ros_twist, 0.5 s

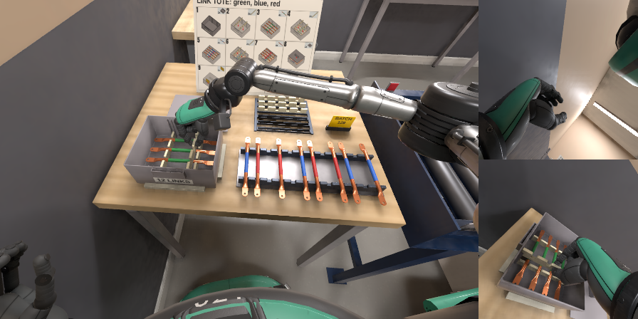R 479 37 79, 2 7 -100, 30 95 7, 0, tips 15 39 124, 17 55 125, 7 44 63, -9 41 57, -21 39 53. L 205 245 193, 65 -45 61, -16 -87 -46, 21, tips 15 -29 124, 21 -64 126, 4 -65 125, -12 -65 122, -28 -67 110. Base. Head -10 49. Camera 114 -13 481, 58 -11 -81, -17 -99 1

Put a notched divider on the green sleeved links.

right_twist: {linear: {x: 0.001, y: 0.000, z: -0.053}, angular: {x: 0.00, y: 0.00, z: 0.00}}
right_gripper: {position: 0.000}
right_thumb: {thumb_x: 0.000, thumb_y: 0.000, thumb_z: 0.000}
right_index: {index_x: 0.000, index_y: 0.000, index_z: 0.000}
right_middle: {middle_x: 0.000, middle_y: 0.000, middle_z: 0.000}
right_ring: {ring_x: 0.000, ring_y: 0.000, ring_z: 0.000}
right_little: {little_x: 0.000, little_y: 0.000, little_z: 0.000}
left_twist: {linear: {x: 0.000, y: 0.000, z: 0.000}, angular: {x: 0.00, y: 0.00, z: 0.00}}
left_gripper: {position: 0.021}
left_thumb: {thumb_x: 0.000, thumb_y: 0.000, thumb_z: 0.000}
left_index: {index_x: 0.000, index_y: 0.000, index_z: 0.000}
left_middle: {middle_x: 0.000, middle_y: 0.000, middle_z: 0.000}
left_ring: {ring_x: 0.000, ring_y: 0.000, ring_z: 0.000}
left_little: {little_x: 0.000, little_y: 0.000, little_z: 0.000}
cmd_vel: {linear: {x: 0.000, y: 0.000}, angular: {z: 0.000}}
head: {pan: 0.00, tilt: 0.00}
